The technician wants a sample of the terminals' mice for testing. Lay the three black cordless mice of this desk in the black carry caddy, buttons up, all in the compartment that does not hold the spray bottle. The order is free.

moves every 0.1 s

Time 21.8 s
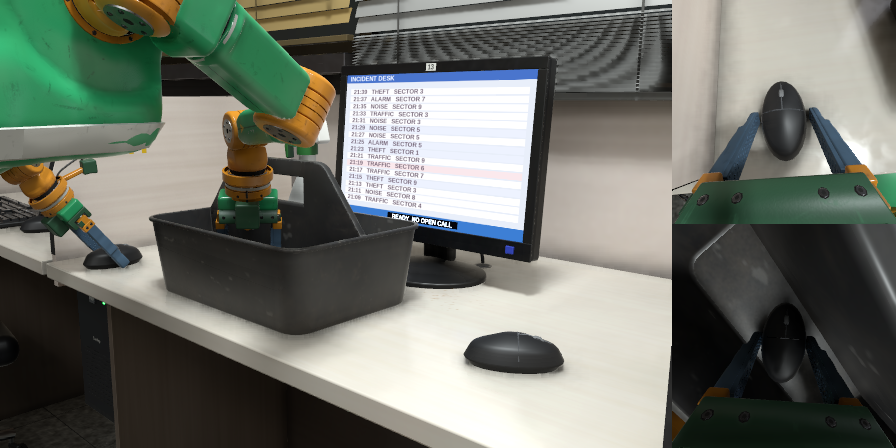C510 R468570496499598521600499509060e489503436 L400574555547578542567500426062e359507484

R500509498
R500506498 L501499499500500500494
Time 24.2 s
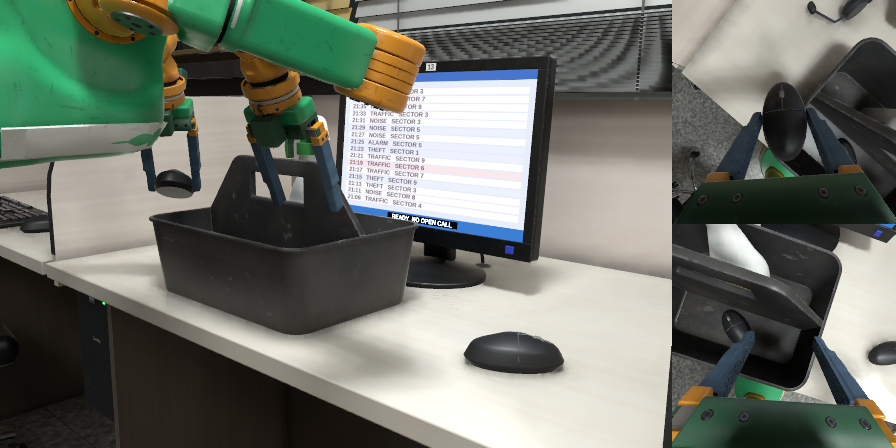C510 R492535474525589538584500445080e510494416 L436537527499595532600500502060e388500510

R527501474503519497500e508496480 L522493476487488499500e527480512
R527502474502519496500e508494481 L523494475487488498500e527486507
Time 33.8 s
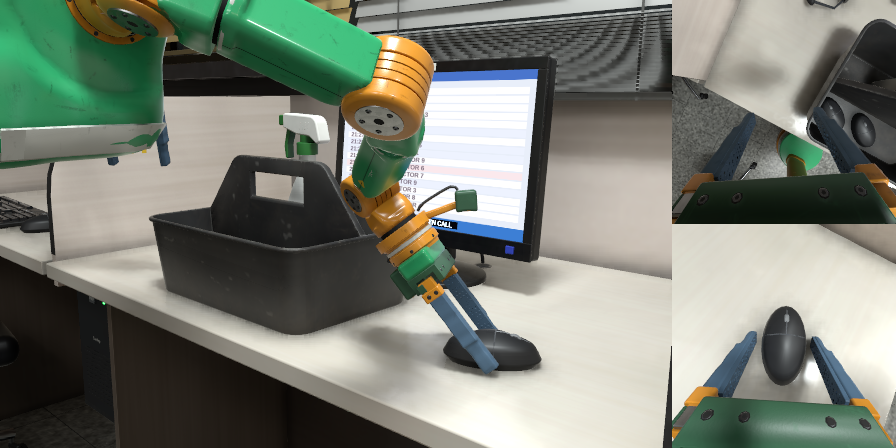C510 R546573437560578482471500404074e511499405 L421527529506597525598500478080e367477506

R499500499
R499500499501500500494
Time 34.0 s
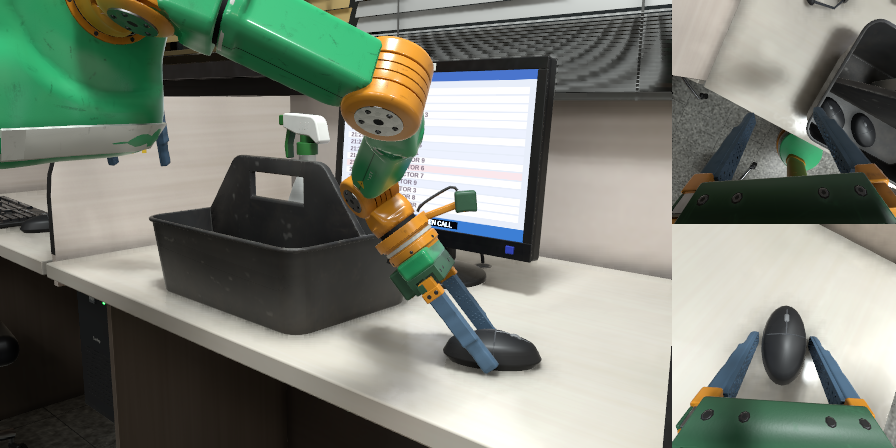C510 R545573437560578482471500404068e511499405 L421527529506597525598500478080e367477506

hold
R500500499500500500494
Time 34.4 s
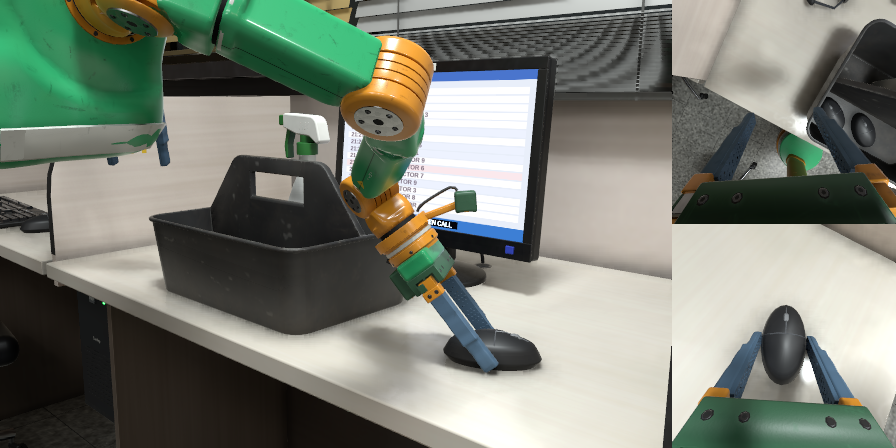C510 R545573437560578482471500404060e511499405 L421527529506597525598500478080e367477506

hold
R500500499500500500494
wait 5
R500500498
hold
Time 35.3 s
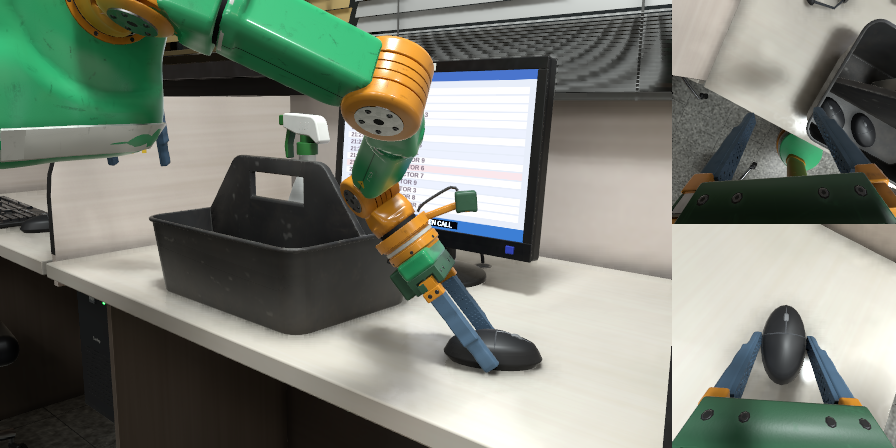C510 R545573437560578482471500404060e511499404 L421527529506597525598500478080e367477506

hold
R498487500
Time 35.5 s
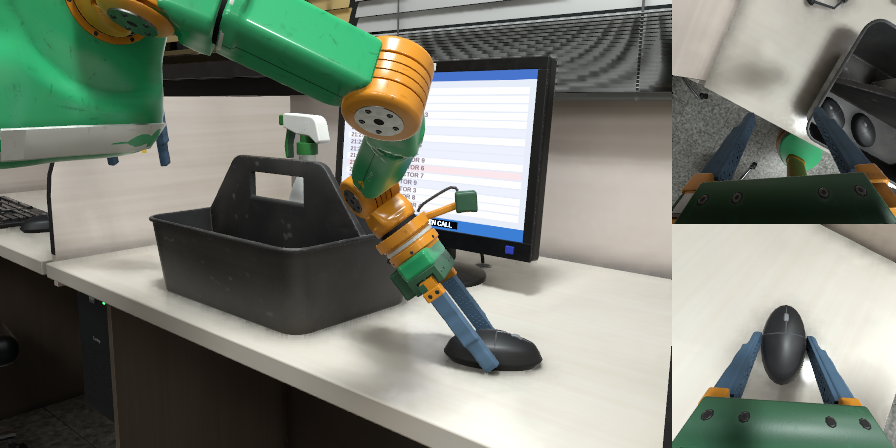C510 R545573437560578482471500404060e511499404 L421527529506597525598500478080e367477506

R495474502
R485467507500499501500
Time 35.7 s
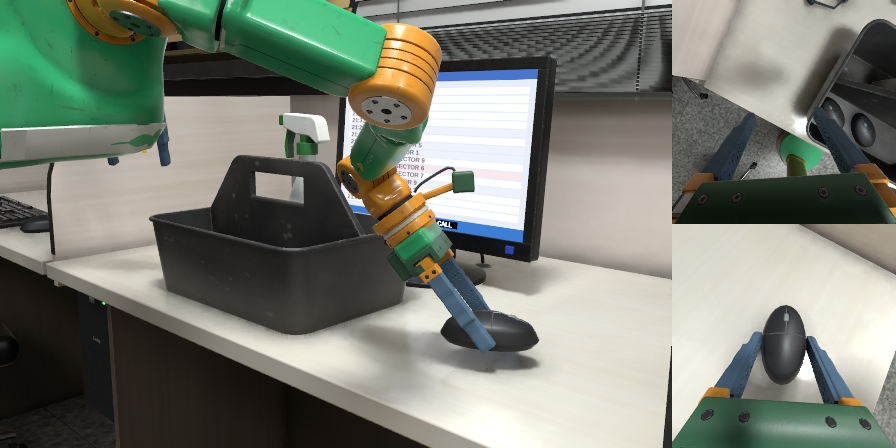C510 R544566438560578483471500404060e512496403 L421527529506597525598500478080e367477506

R474464512500499502500
R466464517501499503500
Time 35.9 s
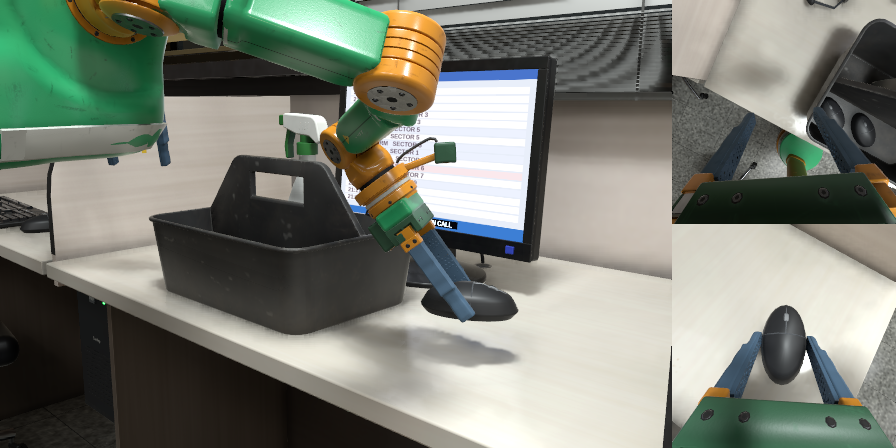C510 R539560440559579483472501404060e513493403 L421527528506597525598500478080e367477506

R462468520501499505500
R460472522501499507500e498489523
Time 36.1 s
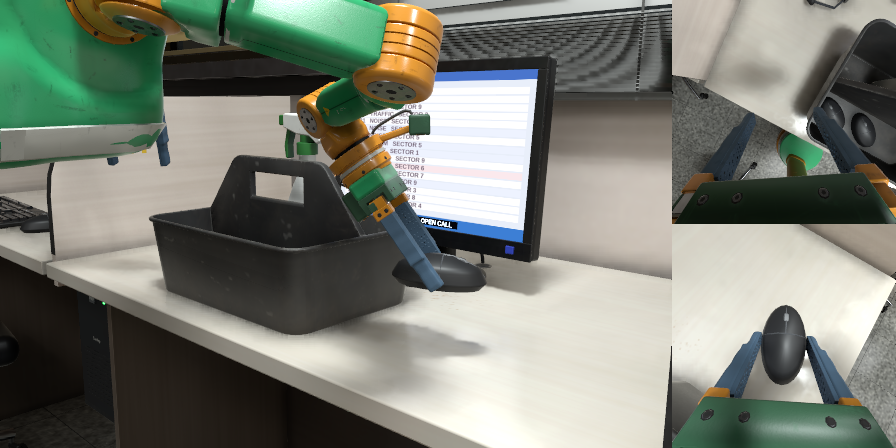C510 R528551445556582485473501404060e513491406 L421527529506597525598500478080e367477506

R458474523502499509500e498480526
R457476524503499512500e497473526
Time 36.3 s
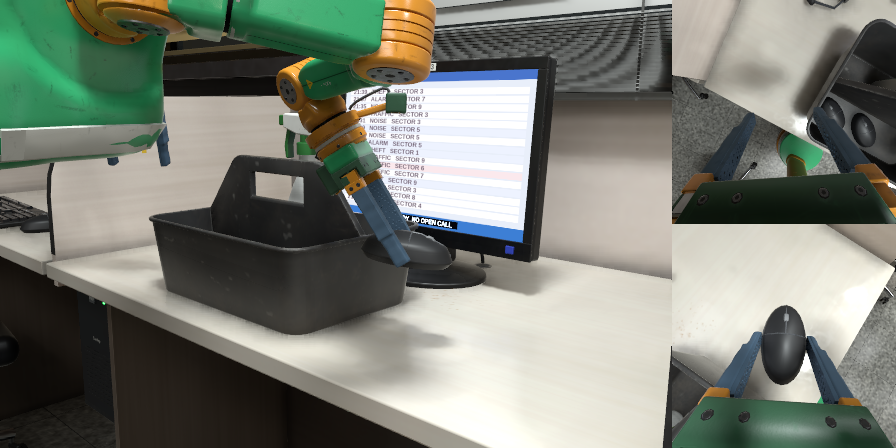C510 R522547449552584487474501403060e513487412 L421527529506597525598500478080e367478507

R456478526503499514500e494473526
R455479528504499515500e492476524
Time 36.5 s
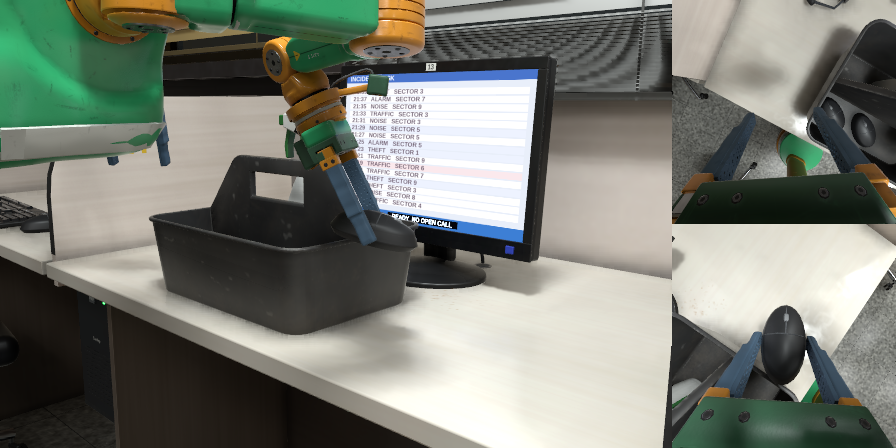C510 R510541456541590489475500403060e512481418 L421527529506597525598500478080e367477507

R455481529505499516500e490481523
R457484532505499517500e489490521
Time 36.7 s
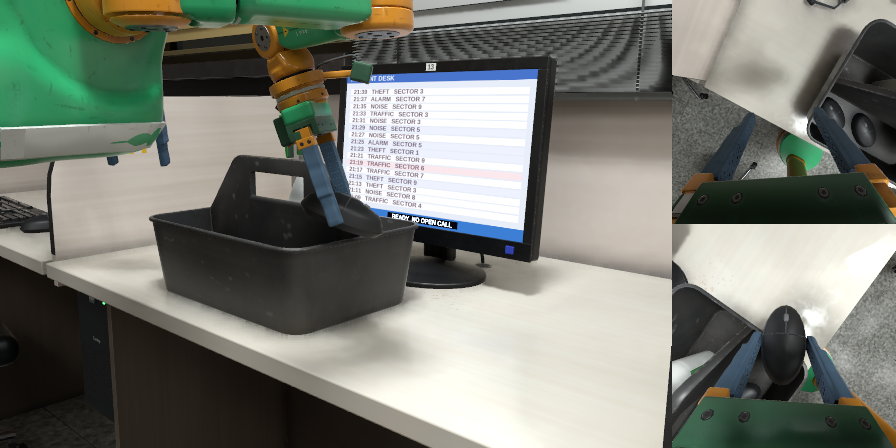C510 R500537463531595492475500403060e509477423 L421527529506597525598500478080e367477506

R459487533505499517500e488496521
R466492530505499515500e489499518
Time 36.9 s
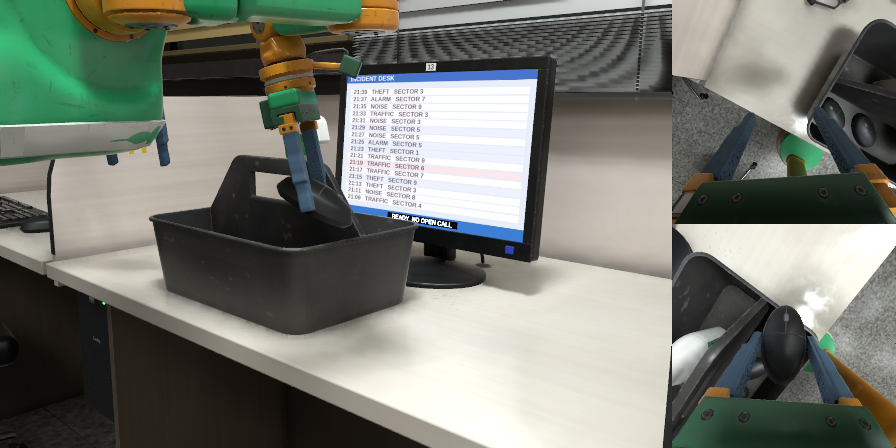C510 R492535470519598495476499403060e507476427 L421527529506597525598500478080e367477506

R475496524504499512500
R487498513503500507500
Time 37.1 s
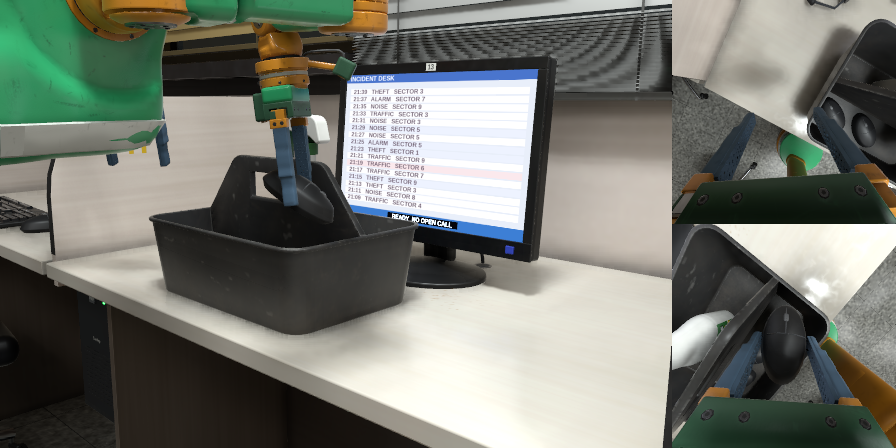C510 R488534475512599496476499403060e504476430 L421528529506597525598500478080e367477506

R495499504
hold
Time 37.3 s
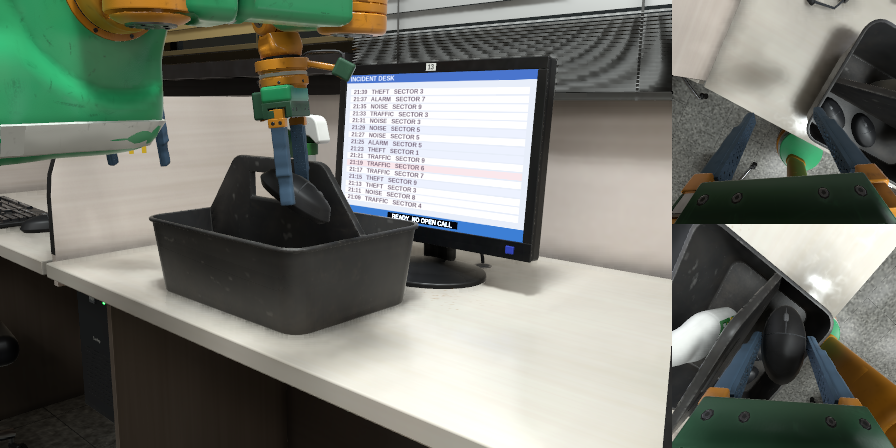C510 R487534475511599498476500403060e504476431 L421527529506597525598500478080e367477506

hold
R500513499
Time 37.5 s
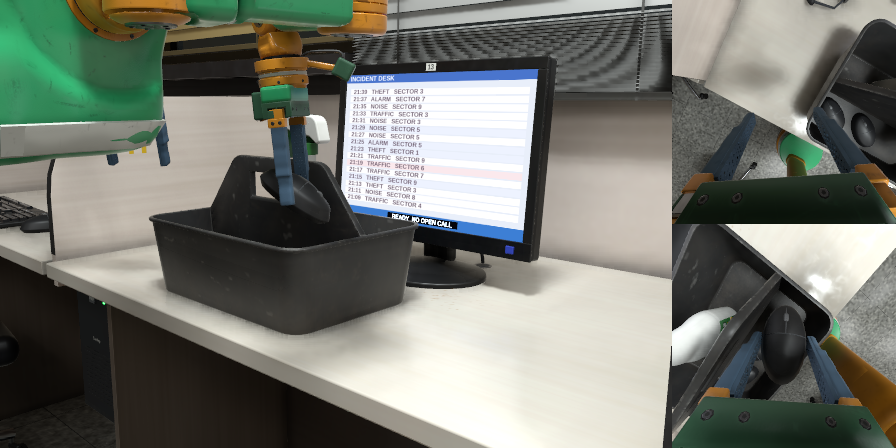C510 R487535475511599498476500403060e504476431 L421527529506597525598500478080e367477506

R499527500
R499538500
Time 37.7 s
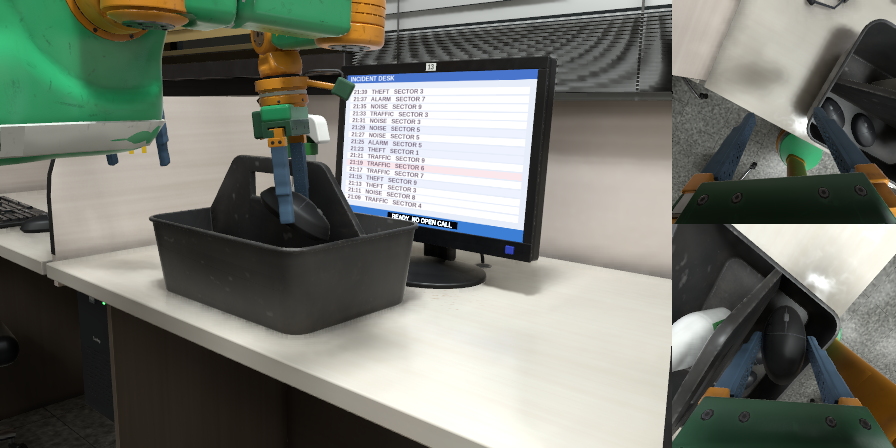C510 R487540476511599497476500403060e504479431 L421527529506597525598500478080e367477506

R500544499
R500547498
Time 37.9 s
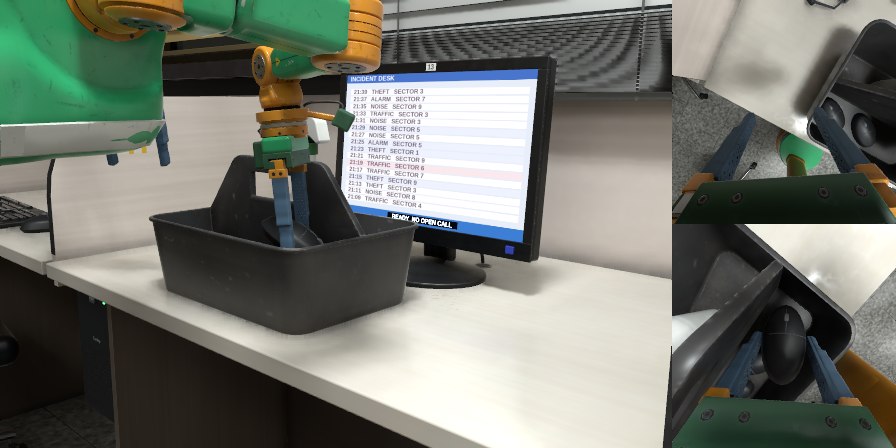C510 R487553476511599497477499403060e503485431 L421527529506597525598500478080e367477506

R500545498
R499536498
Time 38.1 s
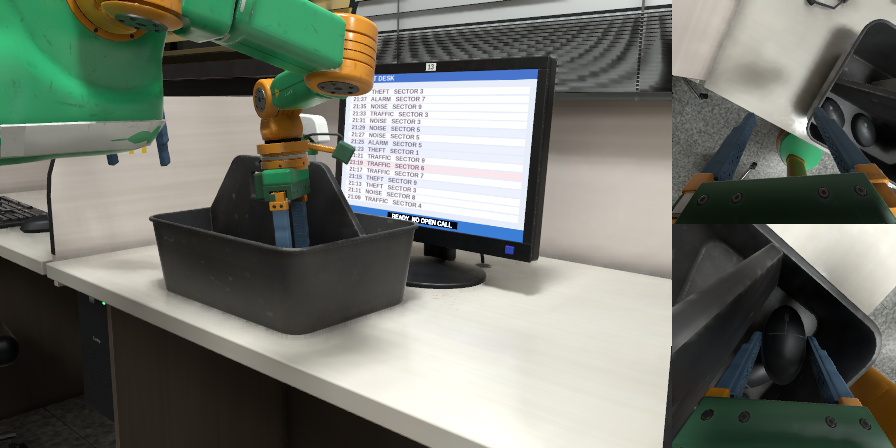C510 R487560476510599497477499403060e501490431 L421527529506597525598500478080e367477506

R500526499
R500520499
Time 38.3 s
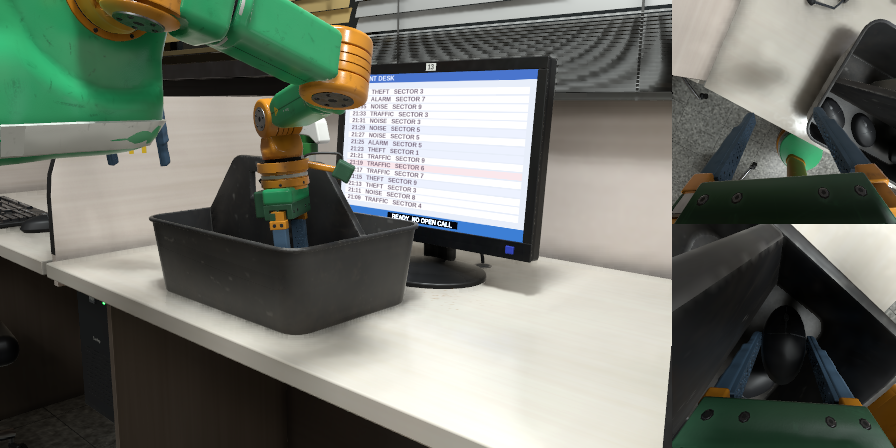C510 R487567476511599497477500403060e500493431 L421527529506597525598500478080e367477506

R500517498
R500514498
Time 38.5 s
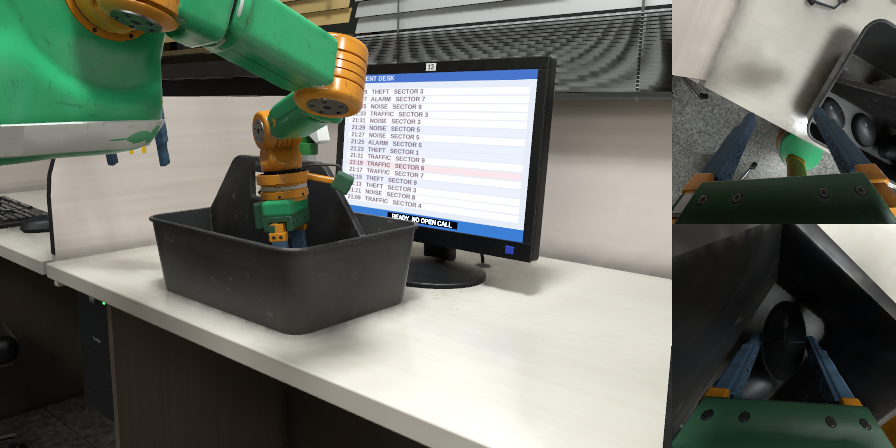C510 R487571476511599498477500403060e499495431 L420527529506597525598500478080e367477506

R500510499
R500505499
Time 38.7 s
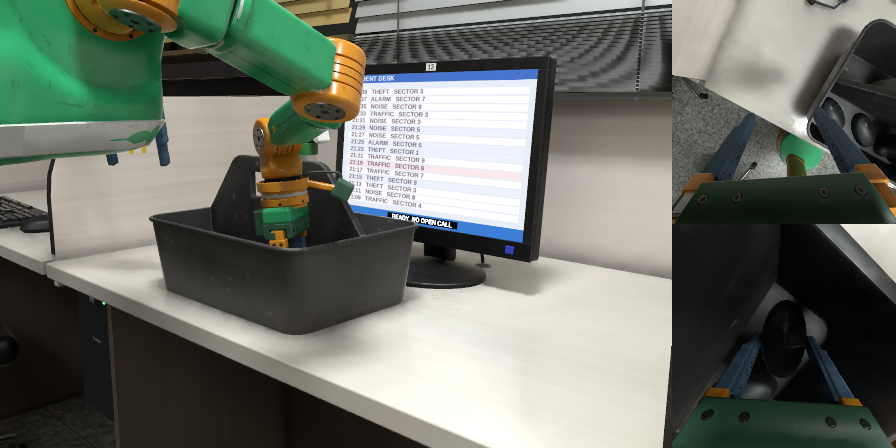C510 R487573476511599498477500403060e498496432 L421527529506597525598500478080e367477506

hold
hold
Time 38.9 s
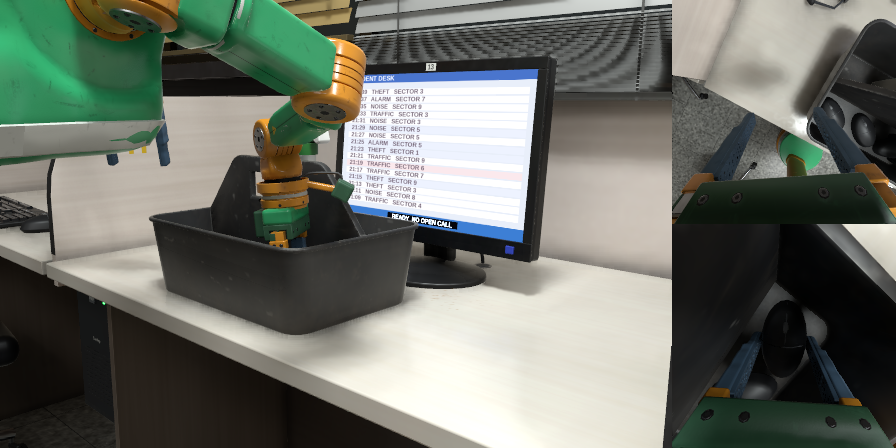C510 R487573476511599498477501403060e498497431 L421527529506597525598500478080e367477506

R500500499500500500510
R500500499500500500509
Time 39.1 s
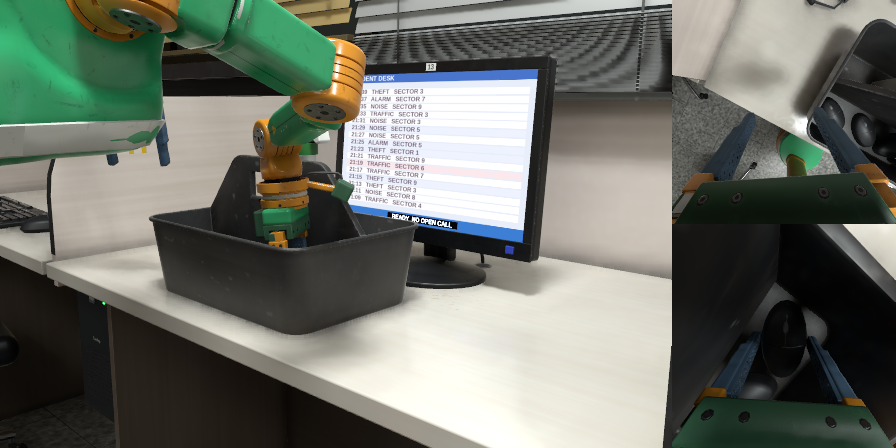C510 R487573476511599498477501403064e498497431 L421527529506597525598500478080e367477506

hold
hold
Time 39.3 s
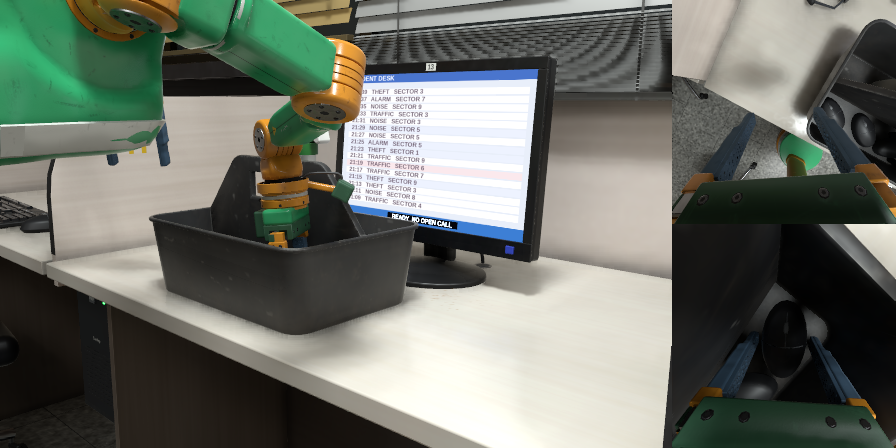C510 R487573476511599498477500403069e498497432 L421527529506597525598500478080e367477506

R500493498
R500481498
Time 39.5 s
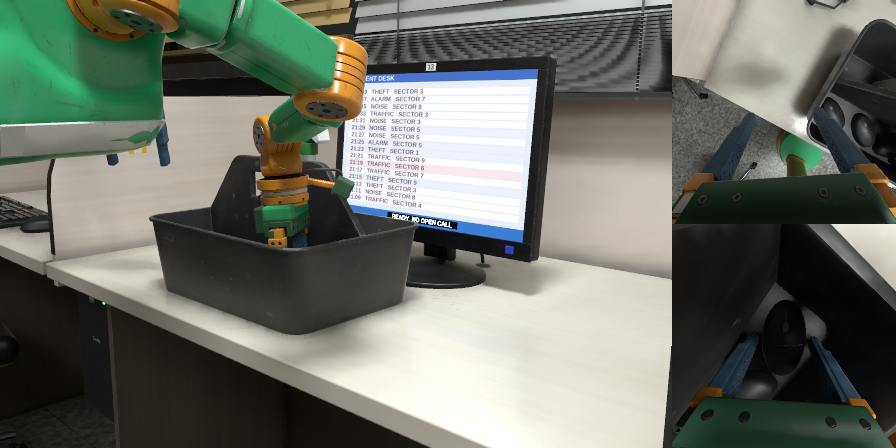C510 R487571476511599498477501403069e498496431 L421527529506597525598500478080e367477506

R500468499
R500458499
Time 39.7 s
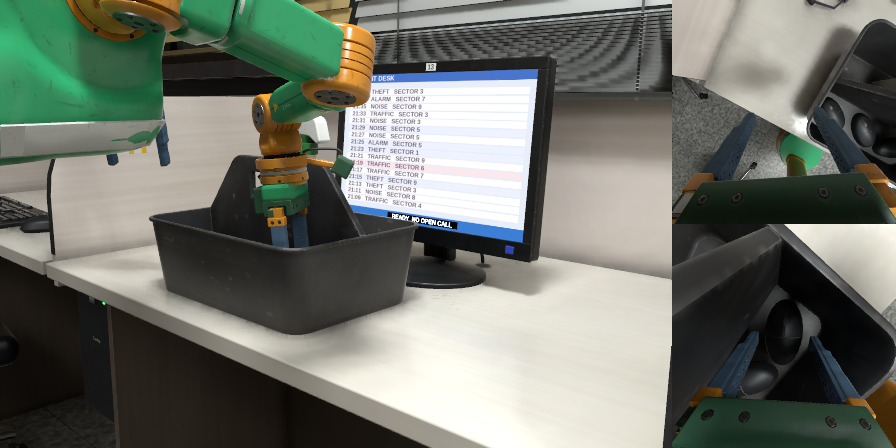C510 R487563476511599498477501403069e500493431 L421527529506597525598500478080e367477506

R502455497499498497500
R505458494498493491500
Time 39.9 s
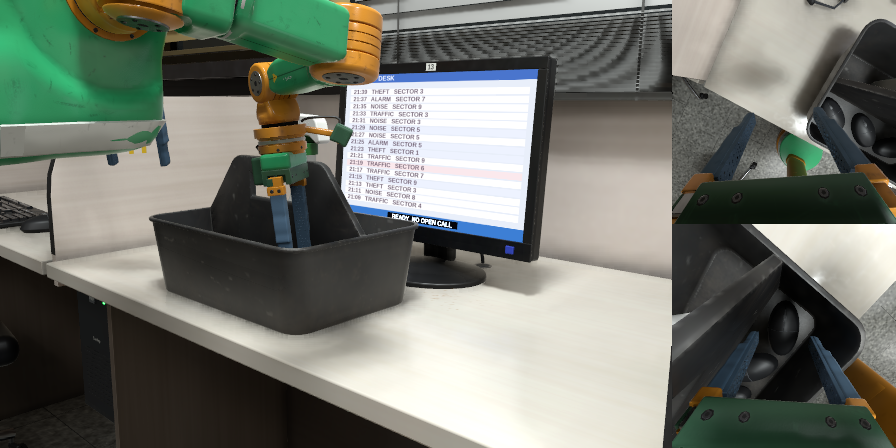C510 R487553475515599498479502402069e502487431 L421527529506597525598500478080e367477506

R509460490497490488511
R513459486497488488500
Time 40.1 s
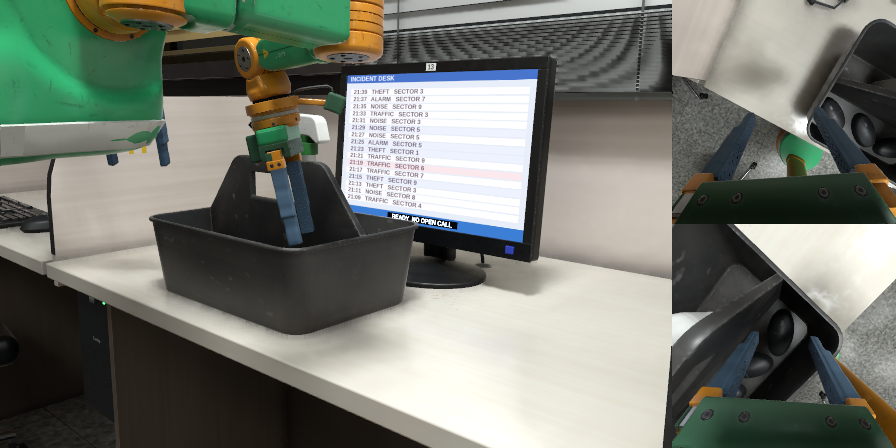C510 R490544473524597499488502401079e503482431 L421527529506597525598500478080e367477506

R517460482498487488500
R520463479498486488500e509469487
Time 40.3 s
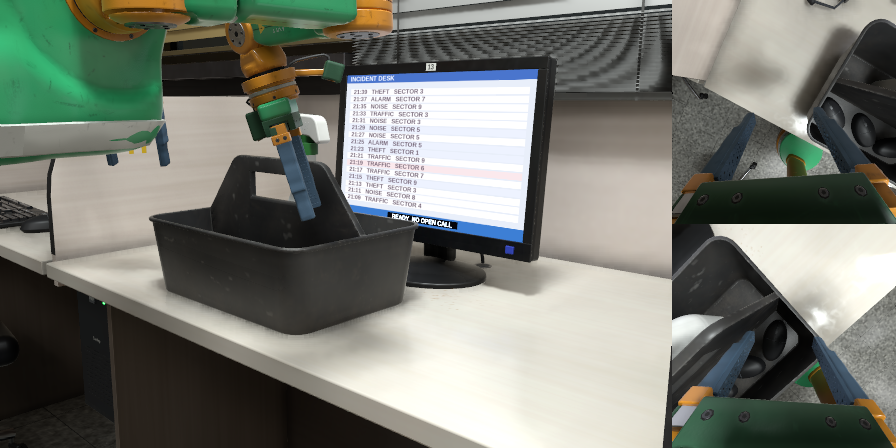C510 R493535469533595501498502400080e505477429 L421527529506597525598500478080e367477506

R522468475499487488500e510467481
R525474470499487489500e513476472
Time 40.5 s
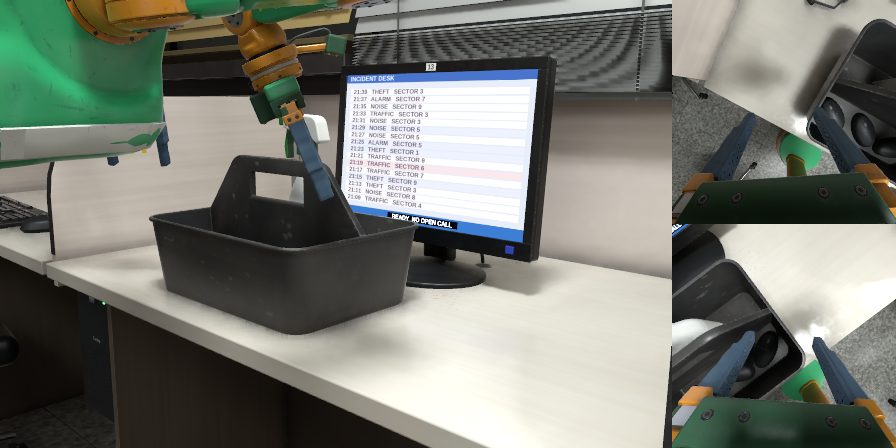C510 R498529464541591505508502400080e508469425 L421527529506597525598500478080e367477507

R525483470499488491500e514487468
R522494474499491495500
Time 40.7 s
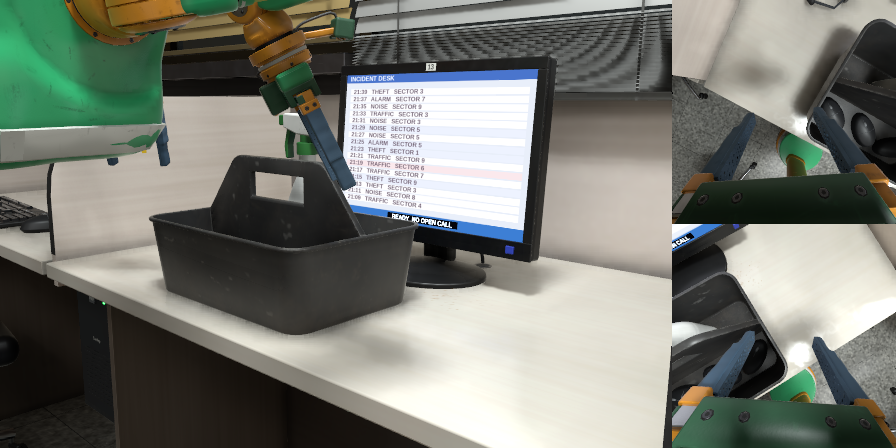C510 R504526458545589509517501402080e511466417 L421527529506597525598500478080e367478507

R515501481499495498500
hold
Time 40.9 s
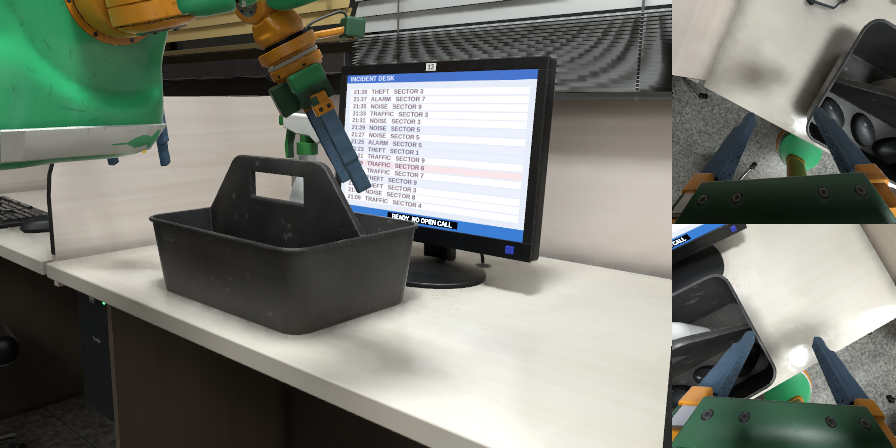C510 R506526455545589510520501402080e513466411 L421527528506597525598500478080e367478507

R501500497499500499500
hold
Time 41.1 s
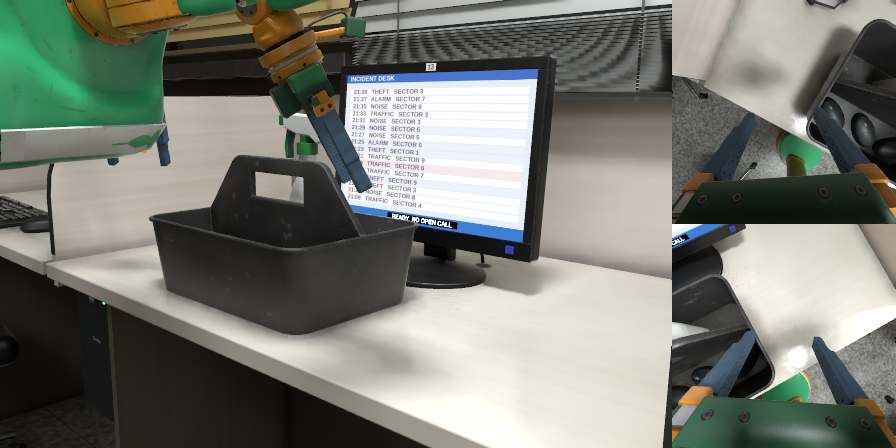C510 R506526455546588510520500402080e513466411 L421527529506597525598500478080e367478507

hold
hold
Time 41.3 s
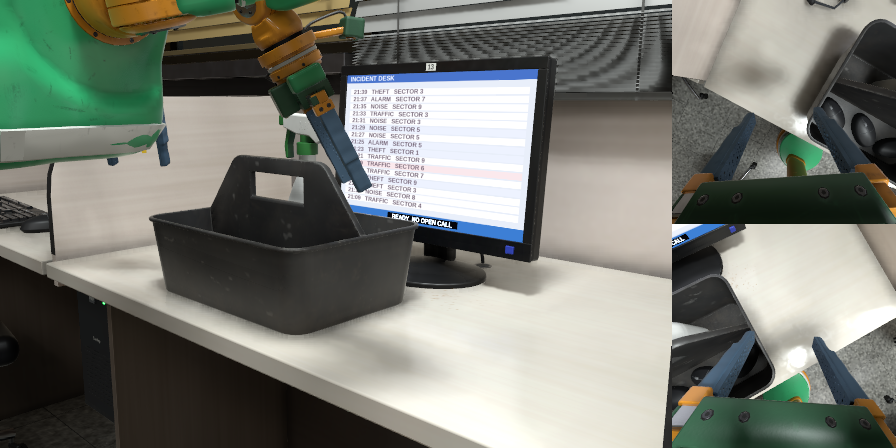C510 R506526455546588510520500402080e513466411 L421527529506597525598500478080e367478507

hold
hold
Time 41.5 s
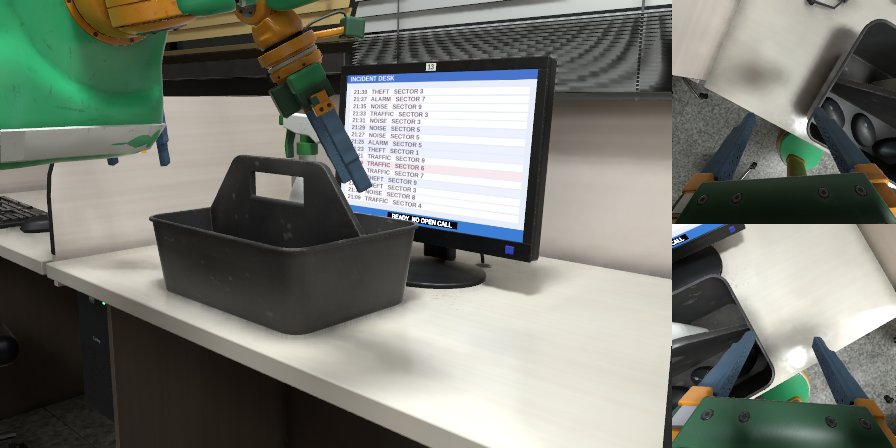C510 R506526455546588509520500402080e513466411 L421527529506597525598500478080e367478507

hold
hold
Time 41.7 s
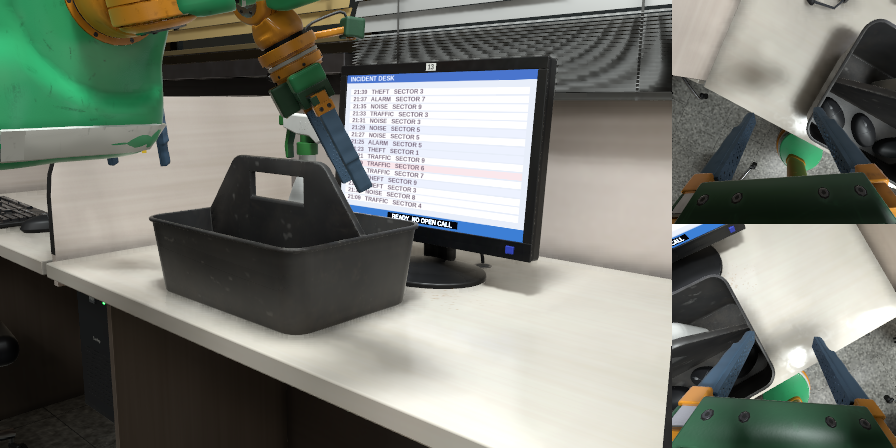C510 R506526455546588509520500402080e513466411 L421527529506597525598500478080e367478507

hold
hold
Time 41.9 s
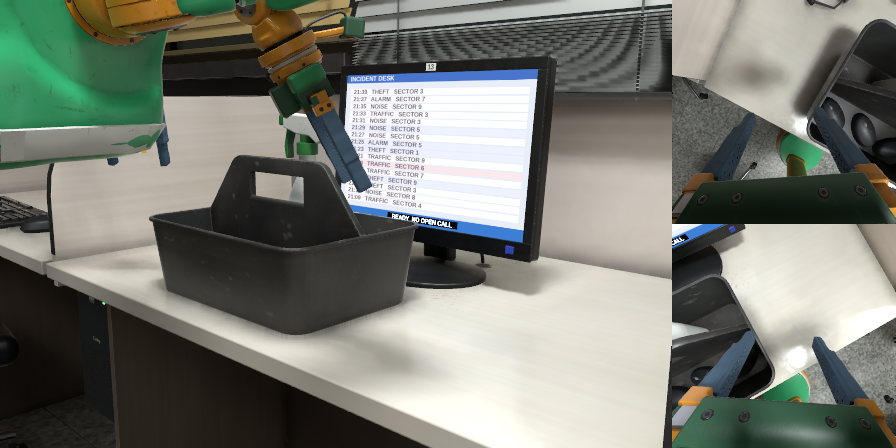C510 R506526455546588509520500402080e513466411 L421527529506597525598500478080e367478507

hold
hold
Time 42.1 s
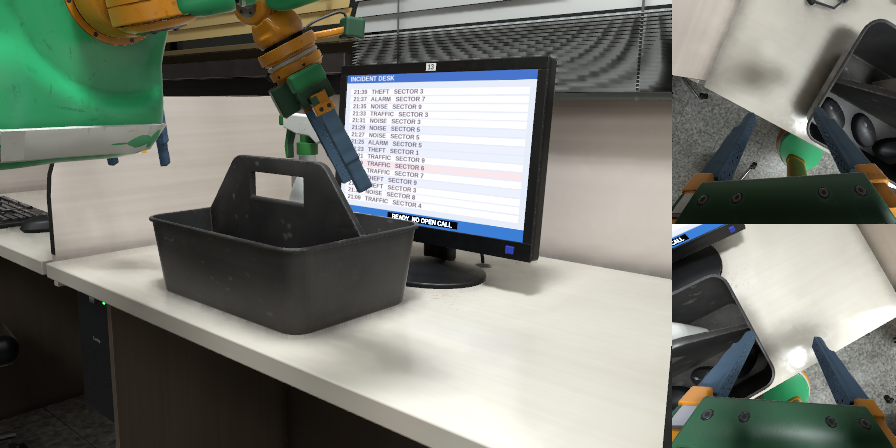C510 R506526455546588509520500402080e513466411 L421527529506597525598500478080e367478507

done
